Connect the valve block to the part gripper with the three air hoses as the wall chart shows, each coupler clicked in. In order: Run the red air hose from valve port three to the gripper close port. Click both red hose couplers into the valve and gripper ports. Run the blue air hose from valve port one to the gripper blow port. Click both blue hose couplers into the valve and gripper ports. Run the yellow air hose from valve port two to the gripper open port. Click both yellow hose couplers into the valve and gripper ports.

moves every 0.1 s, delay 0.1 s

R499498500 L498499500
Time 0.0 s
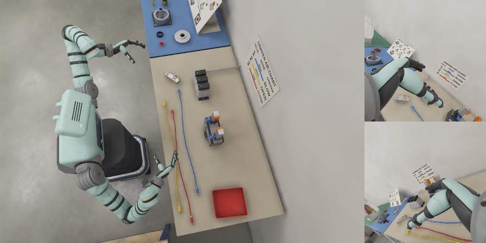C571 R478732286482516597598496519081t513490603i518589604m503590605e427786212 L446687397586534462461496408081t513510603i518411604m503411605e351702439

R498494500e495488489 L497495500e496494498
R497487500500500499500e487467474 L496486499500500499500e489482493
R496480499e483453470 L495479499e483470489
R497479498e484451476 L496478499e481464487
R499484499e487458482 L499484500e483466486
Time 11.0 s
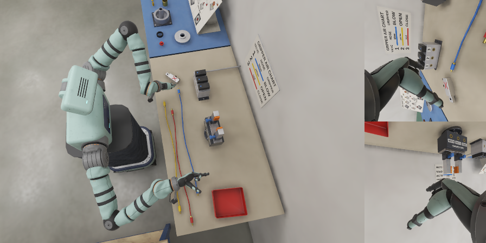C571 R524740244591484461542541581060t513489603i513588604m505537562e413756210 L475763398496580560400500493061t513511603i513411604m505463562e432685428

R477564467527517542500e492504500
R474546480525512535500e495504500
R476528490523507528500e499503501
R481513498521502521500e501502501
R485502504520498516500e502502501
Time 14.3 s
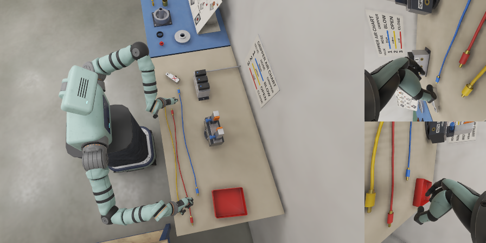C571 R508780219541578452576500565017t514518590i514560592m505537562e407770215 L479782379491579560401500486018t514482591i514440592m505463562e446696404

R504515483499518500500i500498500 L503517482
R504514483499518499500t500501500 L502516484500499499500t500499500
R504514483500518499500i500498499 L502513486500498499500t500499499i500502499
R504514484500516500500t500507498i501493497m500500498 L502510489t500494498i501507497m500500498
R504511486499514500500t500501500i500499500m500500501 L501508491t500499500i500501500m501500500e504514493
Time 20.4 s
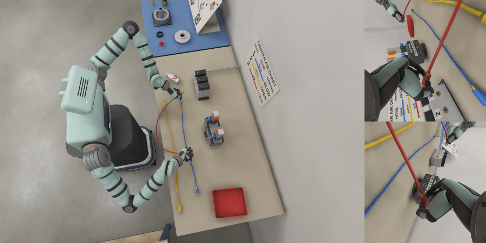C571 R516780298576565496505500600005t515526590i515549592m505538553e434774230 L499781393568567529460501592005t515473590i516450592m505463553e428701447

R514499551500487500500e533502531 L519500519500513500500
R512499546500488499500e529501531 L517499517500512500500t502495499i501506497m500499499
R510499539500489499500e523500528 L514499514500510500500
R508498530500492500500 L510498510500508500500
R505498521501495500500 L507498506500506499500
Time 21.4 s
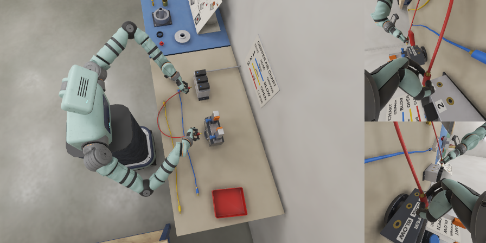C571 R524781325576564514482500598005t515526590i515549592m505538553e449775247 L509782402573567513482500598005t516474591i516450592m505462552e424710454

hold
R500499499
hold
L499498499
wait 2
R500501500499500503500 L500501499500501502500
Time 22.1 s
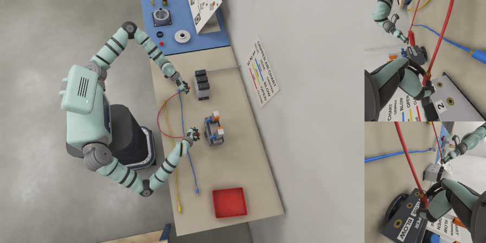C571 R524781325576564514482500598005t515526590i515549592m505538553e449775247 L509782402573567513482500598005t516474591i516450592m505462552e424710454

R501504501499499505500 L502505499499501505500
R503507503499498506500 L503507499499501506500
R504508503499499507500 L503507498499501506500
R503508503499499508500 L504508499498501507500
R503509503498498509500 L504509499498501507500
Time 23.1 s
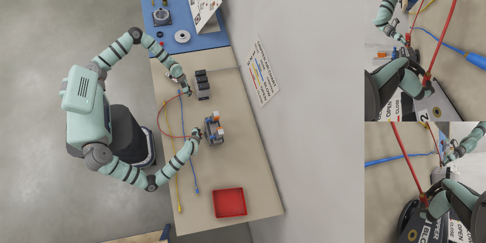C571 R528791328555582514478499597005t515526590i515549592m505538553e457770254 L514792401556582507486501599005t516474591i516450592m505462552e433714446

R505504502499499504500 L505504500499501503500
R505503502 L505502501
R505501501 L504500501
L502499500
hold
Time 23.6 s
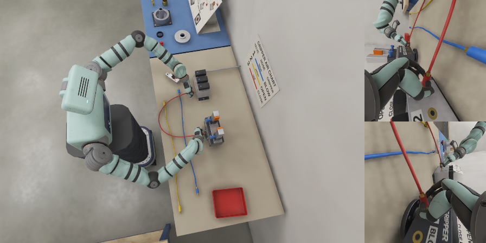C571 R531794328551585514477498597005t515526590i515549592m505538553e459769258 L517794401553584505487502599005t515474591i516450592m505462552e435717445

hold
hold
R500498500 L499498501
R501497499 L500498502
R501497500 L501499501
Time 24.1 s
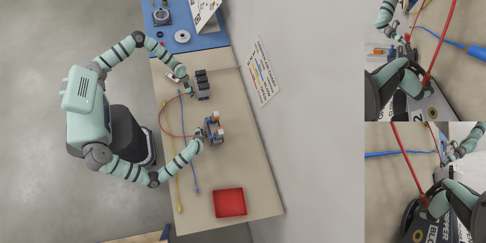C571 R531794328551585514477498597005t515526590i515549592m505538553e459768258 L517794401553584506487502599005t515474591i516450592m505462552e435717445

R502498502 L502499500
R502499502 L503499499
R502499502 L503499498
R502499502 L502499499
R501499501 L502498500
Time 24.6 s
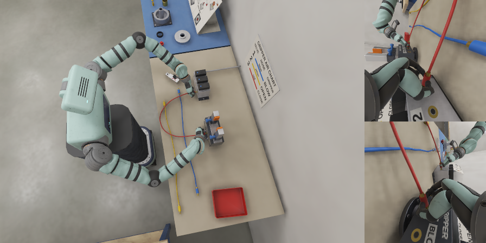C571 R533794329551585514477498597005t516526590i515549592m505538553e460768260 L519795401553584505487502599005t515474590i516450592m505462552e436718443

hold
R501499500
hold
hold
R501498500500498500500t500508497i501493497 L501499499500502500500t501493497i501507496m500500501
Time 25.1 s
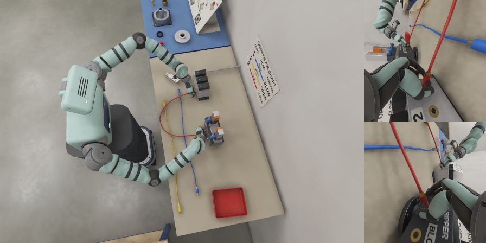C571 R533794329552585514477499597005t516526590i516549591m505538553e460768260 L519795401553584506487502599005t515474590i516450592m505462552e436718443

R503498501500496500500t500513494i502489494 L503499499500504500500t501488494i502512493
R504498501500496500500t501516492i503486492 L505499500500504500500t501485492i502514491
R506499501500497500500t500516492 L506499501500503500500
R506499502500497500500i502485491 L506499502500503500500t499484492i503515491
R505499501t499516492i503485491 L506499502
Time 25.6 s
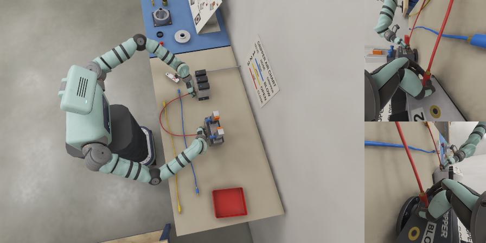C571 R535794330551585517471499596004t518526590i515549591m505538553e462766263 L521795401554584502493502600005t518474590i516451591m505462553e438721442

R505499501500499500500 L504499501501501499500
hold
L503499501500500500500
hold
R503499501t498512494i501489494 Lt498488495i501511494
R501499500500501499500t499504498i500496498 L501499500500499499500t499496498i500504498
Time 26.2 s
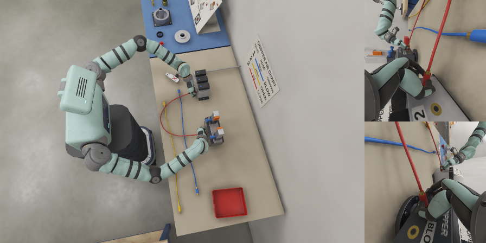C571 R535794330550585517470499595004t518526590i516549591m505538553e462766264 L521795401554584502495501600005t518473590i516451591m505462553e438722441

R499499499500502498500t500499500i501500500 L498498499500498499500t500501500i501500500
R498499499501503498500t500498500i500501500 L498498499501497499500t500502500i500499500
R498499499501503497500t500498500i500502500 L498499499501497498500t500502500i500498500
R495499499500504496500t500497500i500502500 L495499499501496497500t500502500i500498500
R490498498501505496500t499495501i500506500m500500501 L491498499501495497500t499504500i500496500
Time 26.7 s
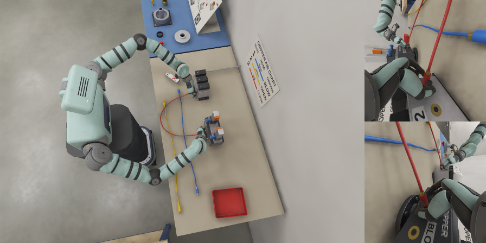C571 R535794330555582515474499597008t518524590i515551591m505538553e460769260 L521795401556583505490501599008t518476590i515449591m505462553e436719443

R486498497501504496500t497497500i499506500m500499505 L487498498501495498500t500503500
R485498497501504496500t497500500i499504500m500499506 L486498498501496498500t499501500i500496500m500501503
R488498498501503497500m500499506 L488498498500497498500t498499500i499497500m500500505
R492498498500502498500m500500505 L492498499500498499500t497499500m500500505
Rt499500500 L496499499m500500505
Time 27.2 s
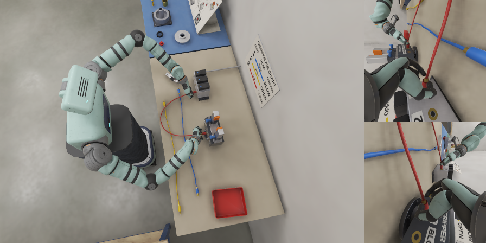C571 R529794328561578512481500598012t515522590i515557591m505536560e454773254 L515795400559580511482500598013t517478590i515444591m505463557e433716446

Lm500501504
Lm500501503
Lm500500502
Rt500502500i500497500 Lt500497500i500502500
Rt500505500i500495500 L499498500t500495500i501504500m500500501
R500499500 L500498500
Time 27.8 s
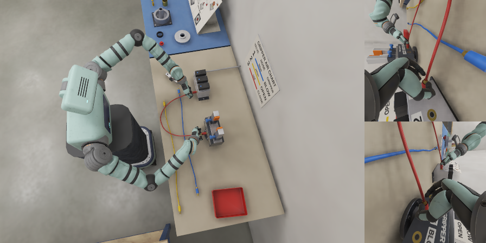C571 R529794328562578511482500598011t515522590i515555592m505537562e454773254 L515795400559580511482500598011t515477590i514444591m505463562e433716446

Ri501495500 L501498500i501504500
R500498500i501495500 Li500504500
R500498500t500502500i501495500 L500498500t500499500i500504500
R500498500i500495500 L500498500t500499500i500504500
R500498500t500502500i500495500 L500498500t500498500i500504500
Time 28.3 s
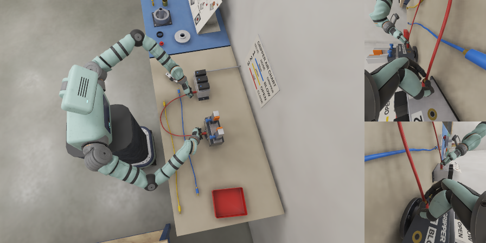C571 R529794328562578511482500598002t515527590i516548592m505537562e455773254 L516795400559580511482500598003t515473590i515450591m505464562e434716446

R501498500t500503500i500495500 L500498500t500497500i501504500
R501499500t500504500i501495499 L501499500t500497500i501504500
R502499500t500504500i501495499 L502499500t500496500i501504500
R504500500t500505500i501497499 L503499501i500504500
R507500500t500508496i501492495m500500499 L506500502t499496500i500505499
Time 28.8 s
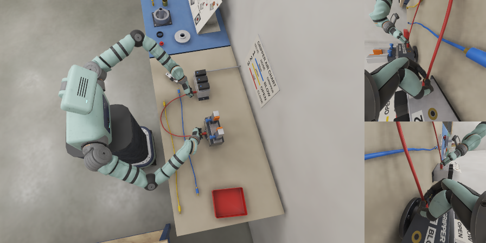C571 R530794328562578511482500598000t515529591i516544592m505537562e455772255 L516794400559580511482500598000t516470591i516455592m505464562e434717445

R510501501t502517490i503485488m500500497 L509501502t499495500i499500500
R511502502t503523484i504479481 L511501503t500492495i502508495m500500499
R512502502t502522486i502480484m500500497 L512502504t501483490i503515489m500500497
R513502502500500500500m500500497 L513502505t502478484i505521483
Li505520485m500500497
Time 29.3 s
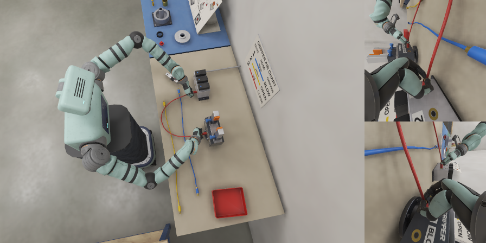C571 R531794329562578512482500598000t516531589i516544590m505537559e456772257 L517795401559580511482500598000t516469590i516455590m505463561e435719444

R510502500m500500497 Lm500500497
Lt502479486
Rm500500498 Lm500500497
Rm500500498 L508502503
R505501500 L504501502m500500497
R501500499m500501498 L500500501
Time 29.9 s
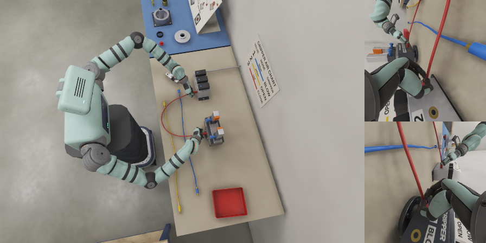C571 R531794329562577512482500598000t516531589i516544591m505537554e456772257 L518795401559580511482500598000t516468590i516455590m505463556e435718444

R498500499 L497499500m500500498
R497499499 L496499500m500499498
R497499499i505480484
Ri505480483 L497498499
Rt503522485
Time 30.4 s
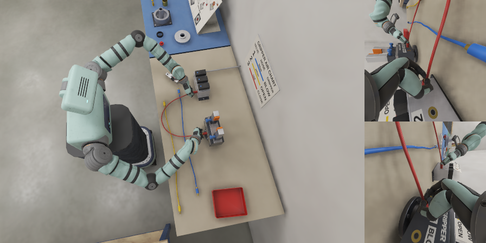C571 R531794329562578511482500598000t515531590i516544591m505538553e455772255 L517795401559580511482500598000t516468590i516456591m505462553e434716445

Li505520484
Rt503521486
R499498499t502515491i503487490m500500502 L498499500t501485490i503513490m500500502
R500498500t500502498i500501498m500500504 L499499500t499499498i500499497m500501506
R500498500t499492502i498512500m500498507 L499498500t498509501i498488500m500500506
Rt499489502i498514500m500499507 L499497500t498512501i498486500m500501507
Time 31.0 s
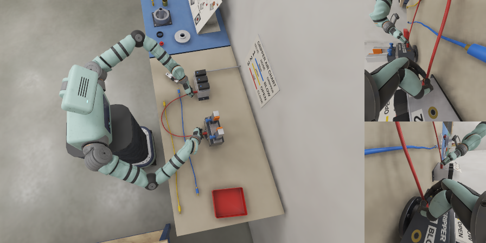C571 R531794328562578511482500598000t515530590i516547591m505537557e455772255 L517795401559580511482500598000t515470590i516452590m505463557e434717445

R499496500t499488502i498513500 L498495499t498512502i498487501
R498493499t499492500i499505500m500501503 L498493499t499506500i499495501m500500503
R494486499t500499499 L494487499t500501499
R490480497500501500500m500500501 L489481498500499500500i500502500m500500501
R487477489500505500500 L485477498500495500500
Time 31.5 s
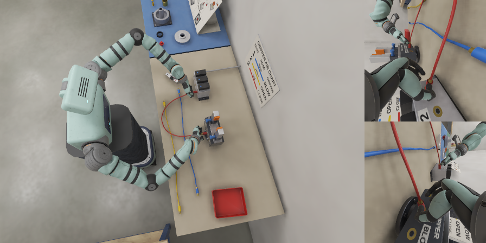C571 R528788327562578510484500599015t514520591i514558591m505537562e456770253 L514788400559580512480500598015t514480590i514442592m505463562e432711446

R486478481500510500500t500501500 L484477498500490500500t500499500
R490485476500514500500 L486485498500486500500
R494492472500516500500e489502484 L489492500500484500500
R497497471500517500500 L491497501500483500500
R498498472500517500500 L492498501501482500500
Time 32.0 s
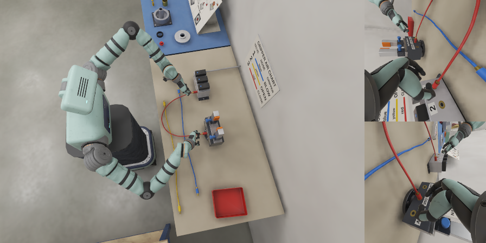C571 R524782314563578494509500600014t514521591i514558591m505537562e450769242 L508783401554580526456501590014t514479590i514442592m505464562e431697441

R498498472500517500500 L492497502501483500500
R497498472500517500500 L491497502500483500500
R497498472500517500500 L491498501500482500500e505495489
R497498472500518500500 L492498501501482500500e505499492
R497498473499518500500 L492498502501483500500e505500493
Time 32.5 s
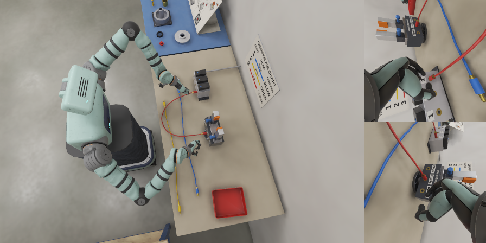C571 R523782296556578472545499590014t514521591i514558591m505537562e444770235 L503783402541580545426500567014t514479590i514442592m505464562e433692434

R498497473500517500500 L492498502501483500500e505501494
R498498472500517500500 L492498502500483500500e506504494
R497498471499517500500 L492499501500483500500e506507497
R497500471499518500500 L492500502500482500500e507509497
R498502470500518500500 L493502503501482500500e509511495
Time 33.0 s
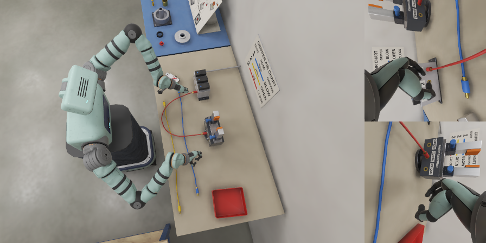C571 R522782280546578457569499572014t514521591i514558591m505537562e439770232 L499783404526580555409500542014t514479590i514442592m505464562e435694432

R499505469500517500500 L494504503501483500500e510509491
R499506467499517500500 L494507503500483500500e511506486
R499508466499518500500 L494508504500483500500
R499510465500518500500 L494509504500483500500e511511488
R498511466500517500500 L494510504501483500500e511517492
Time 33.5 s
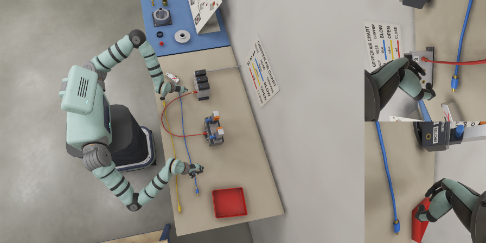C571 R521787261529578445589499545014t514521591i514558591m505537562e434772229 L496787406506580560401500510014t514479590i514442592m505464562e441698427

R498510467499517500500 L495510505501483500500
R499509471499515500500 L496509505500485499500
R499507476500512500500 L496507503500488499500
R499504482500509500500 L496505502500491500500
R499502488499506500500 L497502502500494500500
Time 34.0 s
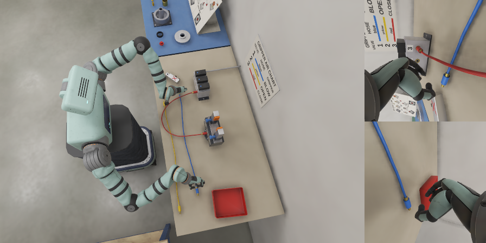C571 R521793245513579440598500521014t514521591i514558591m505537562e432774229 L493792407491579560401500484014t514479590i514442592m505464562e445703421

R499500495499503500500 L498501502500497500500
R499499499
hold
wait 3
R498497502
L499498502
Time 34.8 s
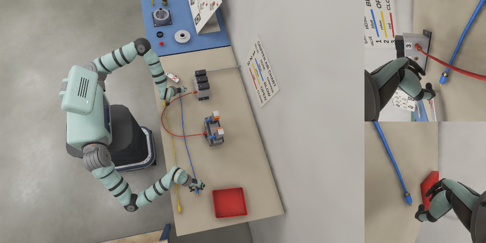C571 R521793244512578439598500519014t514521591i514558591m505537562e432775229 L493793408489579560402500482014t514479590i514442592m505464562e445704421

hold
R499498501 L498499501
hold
hold
R500506498500501500500 L498507502
R501514495 L496515505
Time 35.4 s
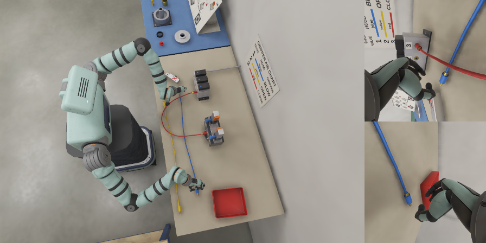C571 R521793244512578439598500518014t514521591i514558591m505537562e431775229 L493793408489579560402500482014t514479590i514442592m505464562e445705421

R502517495500501500500 L497517505
R501516496 L497516504
R500514498 L497514502
R499511499 L498512501
R499508500 L499509501
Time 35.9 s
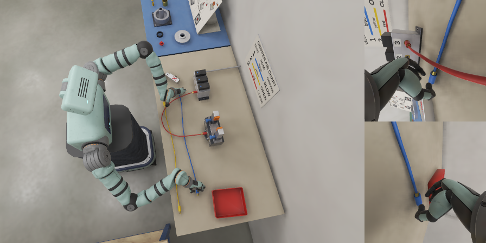C571 R522803241510578439599500517014t514521591i514558591m505537562e430777229 L492803410489579560402500482014t514479590i514442592m505464562e447711421

R499506501 L499506501
hold
hold
L498499500
hold
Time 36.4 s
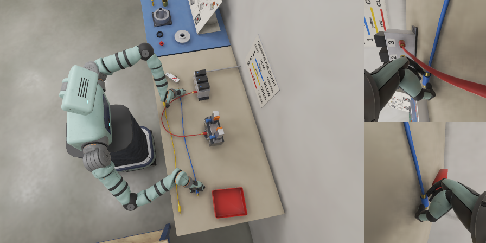C571 R522806241511578439599500517014t514521591i514558591m505537562e429777230 L492805410489579560402500482014t514479590i514442592m505464562e447713421

Rt500502500i500498500 Lt500498500i500503500
Rt500505500i500495501 Lt501496500i501505500
hold
Ri501495500 Lt501496500i501505500
Ri501494500 Li500505500
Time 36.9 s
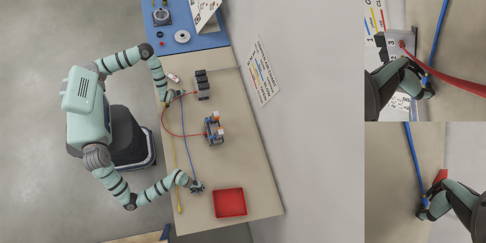C571 R522806241511578439599500517008t514525591i514554592m505537562e429777230 L492806410489579560402500482008t515476591i515447592m505464562e447713421

Rt501501500i501494500 Lt500498500i500505500
Rt500498499i500499499 Lt499502499i500501499
Rt500501499i500498498m500500499 Lt500499498i501502498m500500499
Rt500504498i500497497m500500497 Lt500496498i501504497m500500497
Rt501506498i501495498 Lt501494498
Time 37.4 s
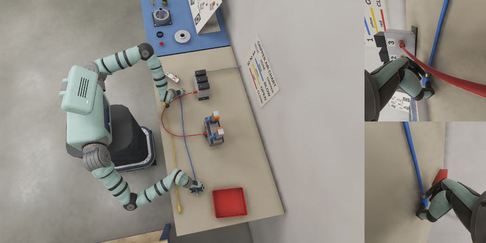C571 R522806241511578439599500517007t514524590i515550591m505537562e429777230 L492806410489579560402500482006t515476590i515450591m505464562e447713421

R498497501i501496498m500500497 L499497501500501500500t501494498i501506498m500500497
R498492502498497499500t501504499i501496499m500500497 L499492500502504500500m500500497e499501503
R498486503495493498500t500502499i500497499 L499486498505507500500e497500508
R497480506493489497500m500500497 L499481498507510500500m500500497
R497477510493487497500t500502499 L499479499508513499500
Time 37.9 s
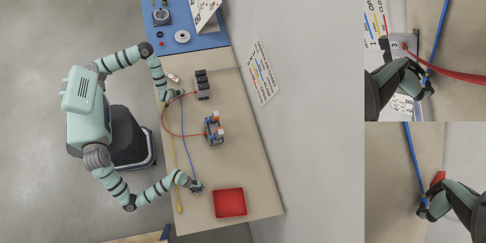C571 R522802242517575436597499524005t515526590i515550592m506537557e428775227 L492801409494576565401500490005t515474590i516450592m505464557e446711423

R499477518494485497500 L501478503507516499500
R501479525496483498500 L503480508505517499500m500500498
R502480530497482498500 L504482512503517499500
R503482533498482498500t500503499i501496498 L505484514502518499500e481497533
R503483534499481498500m500501499 L505484515502518499500m500499498e478500535
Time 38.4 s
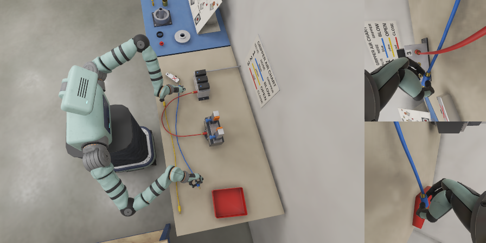C571 R523791255540567438585498553005t515526590i515550592m506537555e430769224 L495791412517569570402502521005t515474590i516450592m506464554e439705434

R502484535500481499500t500504499i501495498 L504485515501518499500
R501486533500482499500t500505498m500501498 L503487513501518499500e476502531
R500488531500482498500i501494497 L502490513501518499500
R498492529499481498500 L501493512501518498500
R496494527499481499500t501506498i501493497m500500499 L499495511501518498500
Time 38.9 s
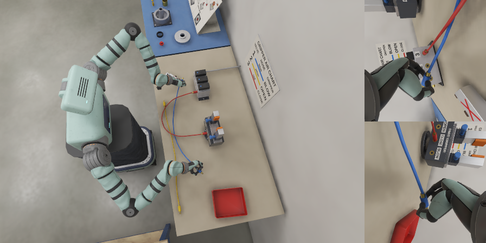C571 R525784273561565455561497579005t514526590i515549592m506538554e434764223 L498784419541566562415503553005t515474590i516450592m506463553e426705450

R495496526500482499500 L497497510501518499500
R495498525500482499500 L497499509501518499500
R496499525499481499500 L498499508501518499500
R496499526499481499500 L499499508501518499500
R499499526500481498500 L502499508501518499500
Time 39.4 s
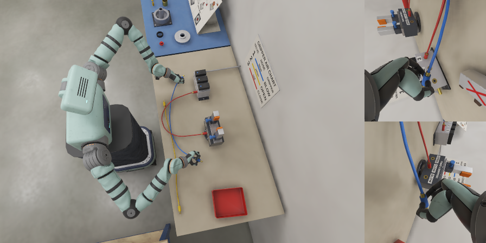C571 R524783289575563478529498596005t515526590i515549592m506538553e436759222 L498783424562564546439502579005t515474590i516450592m506463553e414706459

R501499527500481498500 L505499507501518499500
R503499528499482499500 L507499506501518499500
R504499528499482500500 L508499506501518499500
R504499525500484499500 L508499507501516499500
R504498520500486499500 L507499506501513500500
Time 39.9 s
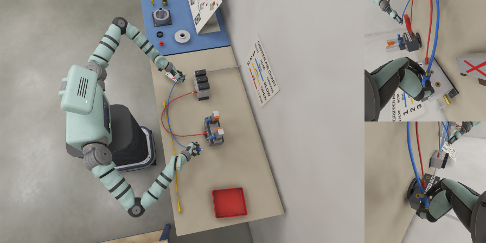C571 R526783305580560504495500600005t515526590i515549592m506538553e445753226 L503784426575561524469501595005t515474590i516450592m506463553e407717466

R503498515500490500500 L504498504500509500500
R501498510500494500500 L502498502500506499500
R500498504500497499500t500505499i501495498 Lt500495499i501507496
R499498501t499503499i500497498m500500501 L500498499500501499500
Rm500499502
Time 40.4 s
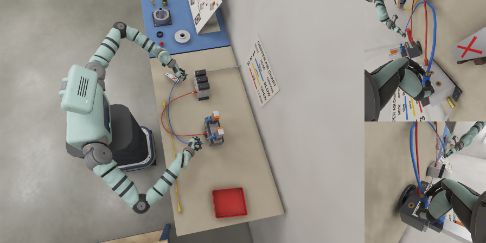C571 R527783311579559514482500598005t515526590i515549592m506538553e448751229 L505784428578561515481500598005t515474590i515450592m506463553e405724467

Ri501497498
Rm500500502
hold
R499499499 L499498499
R498499498
